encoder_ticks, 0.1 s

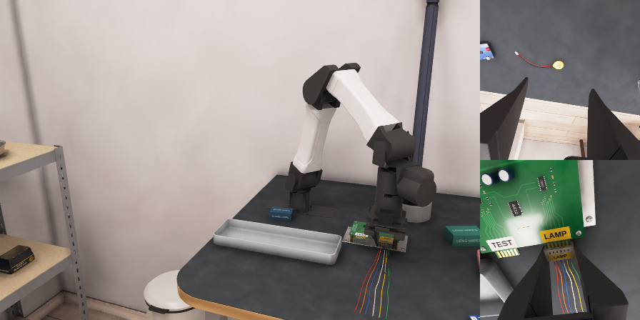R joints 50 18 106 56 92 50, 237 -44 25, 2 -2 -100, -1 100 -2, 31. L joints 1 18 82 73 91 2, 399 294 124, 11 2 -99, -2 100 2, 75. Camera 1215 23 530, -87 -38 -30, -39 92 -3
2618,2251,3251,2689,3091,2613,31,2064,2257,2977,2884,3087,2074,75

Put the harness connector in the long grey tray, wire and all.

2592,2248,3235,2569,3186,2613,21,2064,2257,2977,2884,3087,2074,75
